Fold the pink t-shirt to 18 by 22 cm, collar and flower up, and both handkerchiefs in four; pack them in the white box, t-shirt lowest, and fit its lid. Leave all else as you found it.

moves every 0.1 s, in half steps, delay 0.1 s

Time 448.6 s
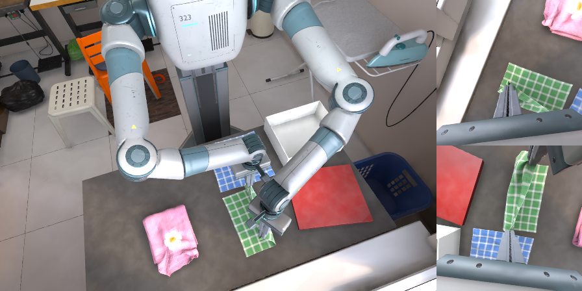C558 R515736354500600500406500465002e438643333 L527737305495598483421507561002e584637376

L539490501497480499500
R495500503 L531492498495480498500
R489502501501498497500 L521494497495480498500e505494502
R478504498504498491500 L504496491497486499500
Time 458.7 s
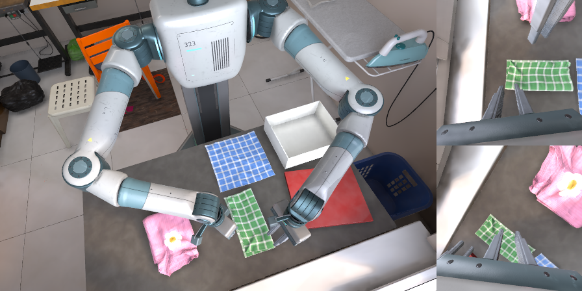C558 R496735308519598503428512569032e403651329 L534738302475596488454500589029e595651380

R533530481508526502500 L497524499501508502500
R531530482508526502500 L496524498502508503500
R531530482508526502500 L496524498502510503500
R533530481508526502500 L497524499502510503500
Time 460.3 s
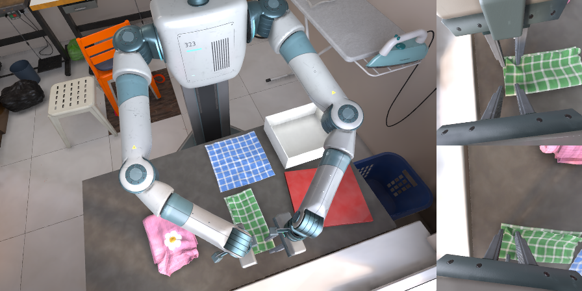C558 R513757297517598511469494595032e432666332 L532757300468595495469495595032e585664378

R499512503 L499512503
R499506503 L498504501
hold
hold
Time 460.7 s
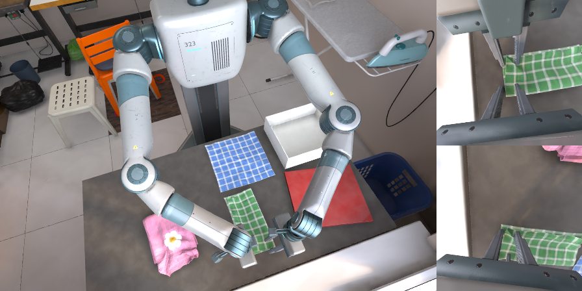C558 R513758297517598511469495595032e432666332 L532758300468595494469495595032e585665378

hold
R499506503500500500496 L498500501500500500496
hold
hold
hold
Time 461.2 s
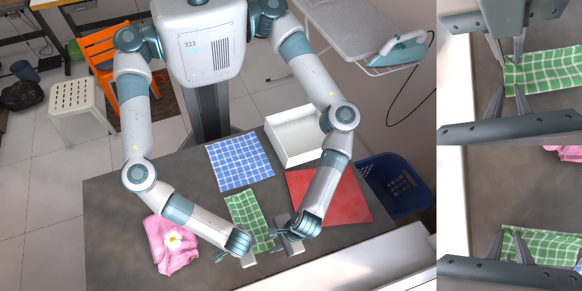C558 R513758297517598510469496595028e432666332 L532758300468595494469495595028e584665378

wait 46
R498504505501500502494 L499500503500500500494
hold
hold
R498504504502500499500
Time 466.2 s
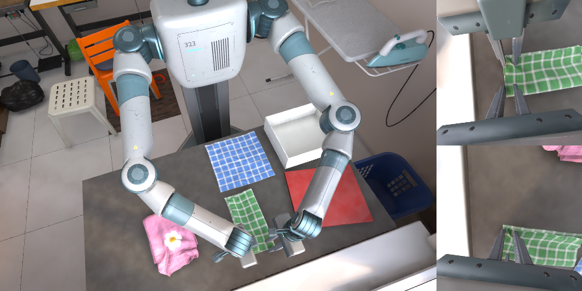C558 R514758297516598510469495595022e432666332 L532758300468595495469495595022e585665378

R498504504502498499495 L498500501500500500495
hold
L499502503500500500497
hold
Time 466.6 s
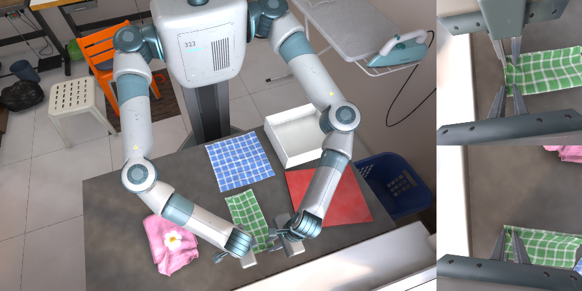C558 R514758297517598510469495595017e432666332 L532758300468595495469495595014e584665378

hold
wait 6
L499502503500502500503
hold
L499500503500500500500
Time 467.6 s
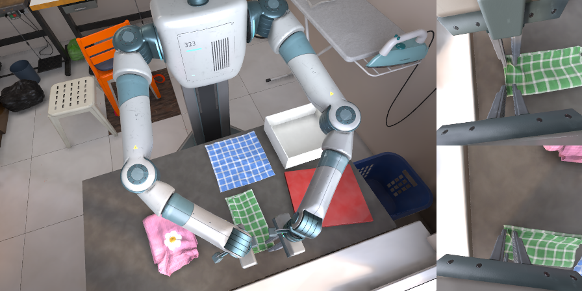C558 R514758297517598510469495595017e432666332 L532758300468595495469495595017e585665378

L499502503500500500497
hold
hold
hold
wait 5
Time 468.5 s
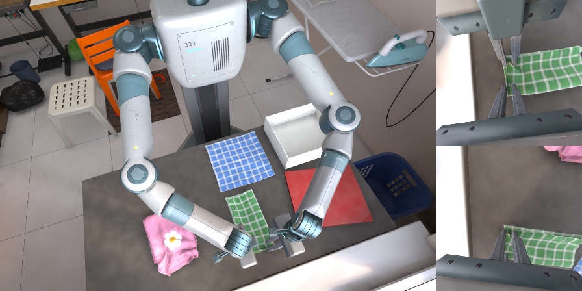C558 R514758297517598510469495595017e432666332 L532758300468595495470495595015e584665378

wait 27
R498504505500500500494 L499502503500500500496
hold
hold
hold
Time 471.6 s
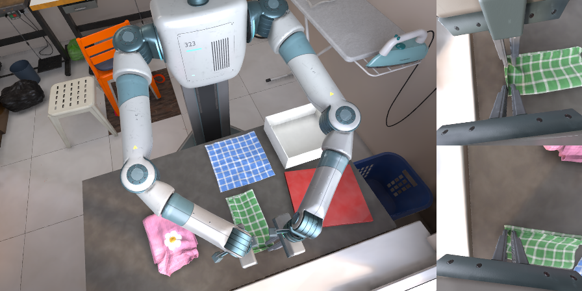C558 R514758297517598510469496595011e432666332 L532758300468595495470495595011e584665378

R496504505503500501497 L499502503500500500496
R496504505503500501497
R498504504501500502497
hold
